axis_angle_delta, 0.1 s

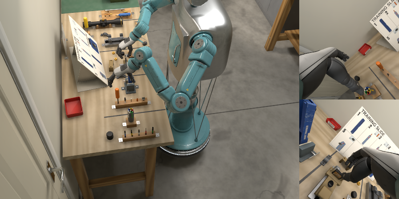R 401 -140 931, 5 1 -100, 100 8 5, 26, tips 15 26 124, 24 67 125, 6 67 125. L 456 258 1133, 0 0 -100, -100 0 0, 96, tips 15 12 123, 21 -106 124, 4 -106 125. Base. Camera 530 1354 2375, -12 -61 -78, -99 17 2

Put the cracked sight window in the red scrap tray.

right position: -0.5 0.2 -0.5; rotation: -0.01 0.05 -1.00 4.0; gripper: 2.8; thumb: 0.0 -0.1 0.0; index: 0.0 0.1 0.0; middle: 0.0 0.1 0.0
left position: 0.0 0.0 0.0
